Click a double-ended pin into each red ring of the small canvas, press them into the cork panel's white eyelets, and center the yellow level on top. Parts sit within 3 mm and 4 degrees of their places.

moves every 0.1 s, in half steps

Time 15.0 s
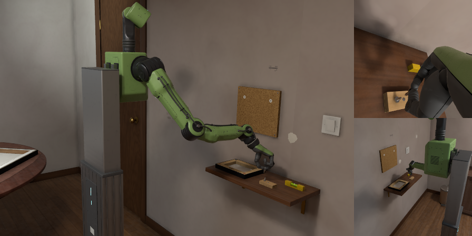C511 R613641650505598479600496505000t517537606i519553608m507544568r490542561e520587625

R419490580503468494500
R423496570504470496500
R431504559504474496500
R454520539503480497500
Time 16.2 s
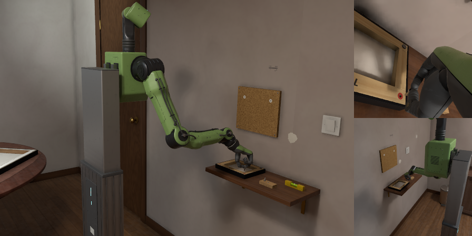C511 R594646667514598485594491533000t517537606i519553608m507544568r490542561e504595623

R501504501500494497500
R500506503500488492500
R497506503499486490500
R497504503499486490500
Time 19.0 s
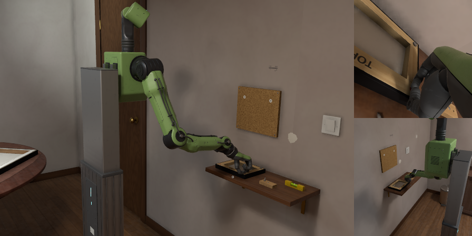C511 R594654667523596486588485545000t516540603i520551605m507543573r490540564e502596623

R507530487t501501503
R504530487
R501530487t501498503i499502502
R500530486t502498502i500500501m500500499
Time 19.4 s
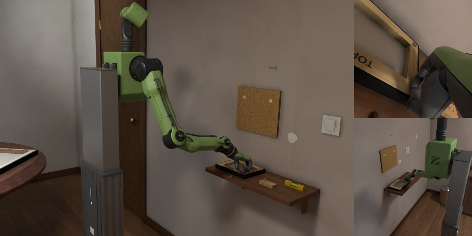C511 R594654667524596486588485545000t516541603i519552605m507543574r490541566e502596623

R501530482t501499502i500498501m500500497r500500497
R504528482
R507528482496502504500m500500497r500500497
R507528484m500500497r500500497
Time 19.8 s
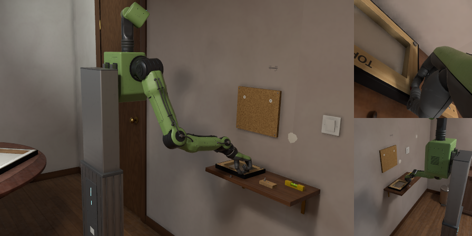C511 R594655667524596486588485544000t516540602i520551604m507543571r490541563e502596623

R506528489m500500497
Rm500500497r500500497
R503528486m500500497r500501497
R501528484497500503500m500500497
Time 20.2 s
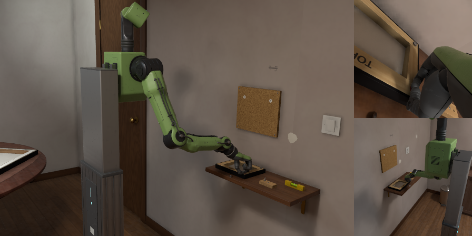C511 R594655667523596486588485544000t517540602i520551604m507544567r490541559e502596623

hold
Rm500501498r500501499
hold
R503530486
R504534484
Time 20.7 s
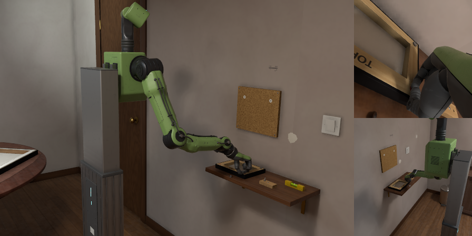C511 R594655667524596486588485545000t517540602i520551604m507545565r490542557e502596623

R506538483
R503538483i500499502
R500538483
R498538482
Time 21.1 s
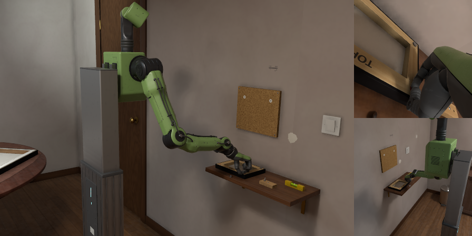C511 R594655667524596487588484545000t517540602i520551604m507545565r490542557e502596623

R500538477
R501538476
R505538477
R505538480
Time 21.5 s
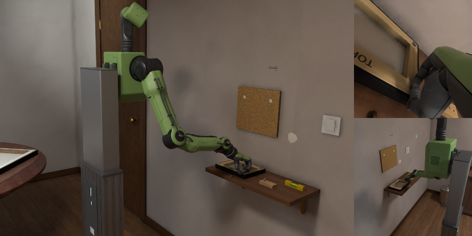C511 R594655666524596487588484545000t517540602i520552604m507545565r490542557e502596623

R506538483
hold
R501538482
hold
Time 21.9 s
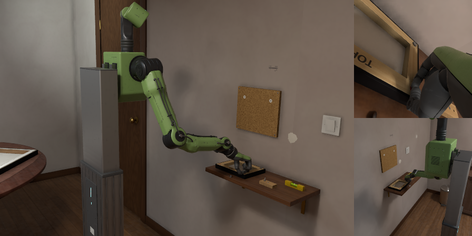C511 R594655667524596487588484545000t517540602i520551604m507545564r490542557e502596623

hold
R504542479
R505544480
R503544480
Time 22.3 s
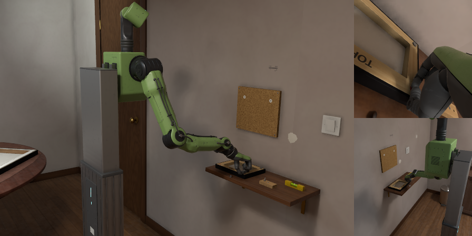C511 R594655667525596487588484545000t517540601i520551604m507545564r490542557e502596623

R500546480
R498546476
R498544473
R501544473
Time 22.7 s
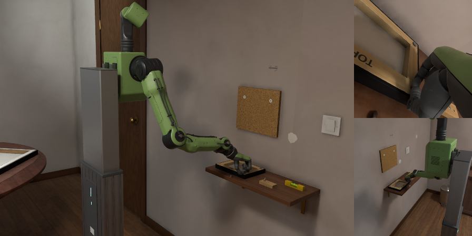C511 R594655666525596487588483545000t517541601i520552604m507545564r490542557e502596622

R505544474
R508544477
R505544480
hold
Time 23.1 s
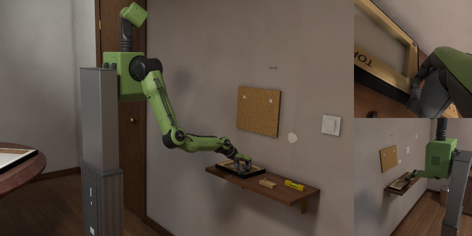C511 R594655666525596487588484545000t517540601i520552604m507545564r490542557e502596623

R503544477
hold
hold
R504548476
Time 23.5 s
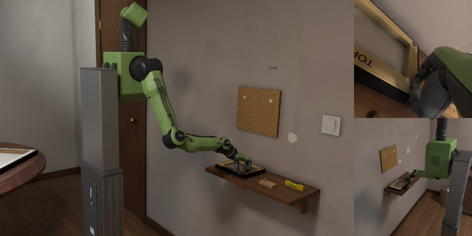C511 R594655666525596487588483545000t517540601i520552604m507545564r490542557e502596623

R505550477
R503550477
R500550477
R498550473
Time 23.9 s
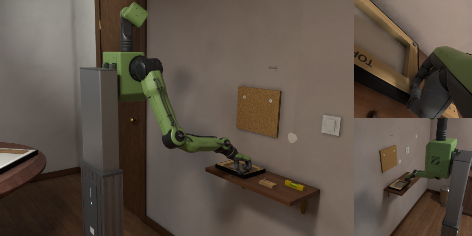C511 R594655666525596487588483545000t517541601i520552603m507545564r490542557e502596623

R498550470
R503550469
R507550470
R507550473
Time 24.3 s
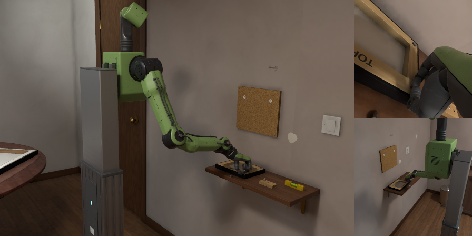C511 R594655666525596487588483545000t517541601i520552603m507545564r490542557e502596623

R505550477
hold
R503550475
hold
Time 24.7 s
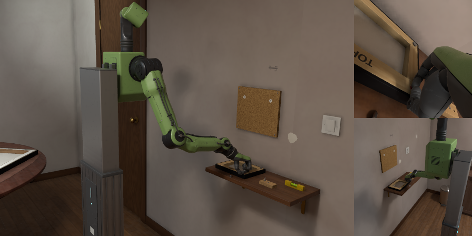C511 R594655666525596487588483545000t517541601i520552603m507545564r490542557e502596623

hold
R503516491
R503484506t501499504
R506468508496502504500t501496503i499501502m500499502r500499502
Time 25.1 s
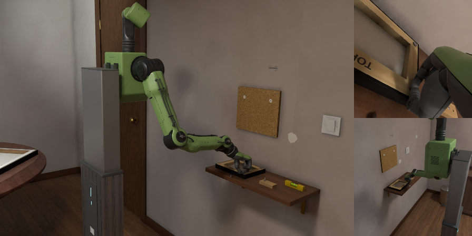C511 R594653667522597485589487544000t517539605i519551607m507545565r490542557e502596623

R504458504500504500500t501493503i499508501m499500506r500499505
R497446500503510500500t500492502i498511501m499498506r500500507
R493442496507516501500t500493501i499509501m500500507r500499506
R487456493524532507500m500499504r500499504
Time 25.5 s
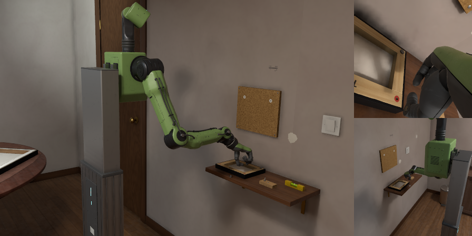C511 R593642667520597487593486535007t517531606i518563608m506543573r490541565e503595620

R476482490540550511500m500500502
R469498489548558514500m500500501
R465506488550560512500m500501501
R467510485552562512500
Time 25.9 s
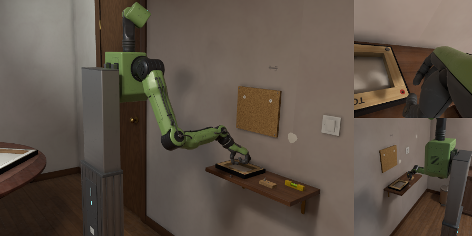C511 R586642666511598516599491489008t517530606i518563608m506543574r490540566e499594614

R472514483552564512500
R474516483551564511500
R474516483551562511500
R472516483550562509500
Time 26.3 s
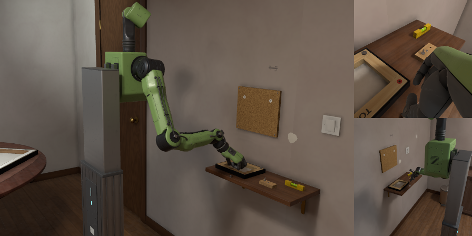C511 R581645663518587545583511446008t517530606i518563608m506544574r490540566e494594609

R467516485551564511500
R467518488551564511500
R467520490551564511500
R463524495551562511500
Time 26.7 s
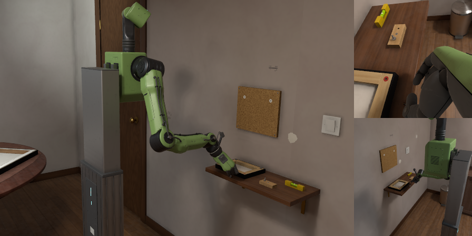C511 R575648661537569562550542424008t517530606i518563608m506544574r490540566e488594605

R458528500551560514500
R456530507551560514500
R459530513550558512500
R472530514540546511500
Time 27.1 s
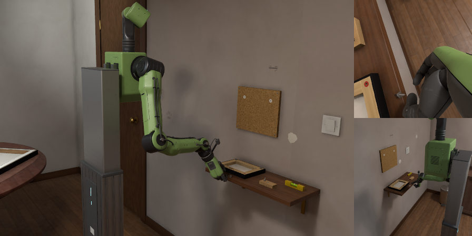C511 R567653663559550563512572432008t517530606i518563608m506544574r490540566e479596607

R490526516528534508500
R509520517514518506500
R519514515
R513508510
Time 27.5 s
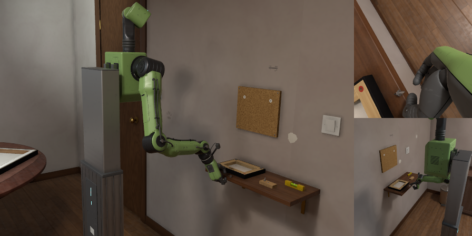C511 R569657666565546561503578438008t517530606i518563608m506544574r490540566e479598612

R506502503
hold
R500498500500500500500
R501500501
